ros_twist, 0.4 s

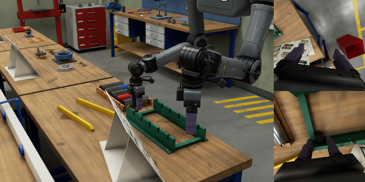R 325 -289 83, 0 0 -100, -6 100 0, 46. L 481 392 324, 0 0 -100, 57 82 0, 94. Base. Camera 1043 1130 789, -42 -83 -36, -89 46 -1

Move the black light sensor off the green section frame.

right_twist: {linear: {x: -0.001, y: -0.001, z: -0.083}, angular: {x: 0.00, y: 0.00, z: 0.00}}
right_gripper: {position: 0.046}
left_twist: {linear: {x: 0.000, y: 0.000, z: 0.000}, angular: {x: 0.00, y: 0.00, z: 0.00}}
left_gripper: {position: 0.094}
cmd_vel: {linear: {x: 0.000, y: 0.000}, angular: {z: 0.000}}
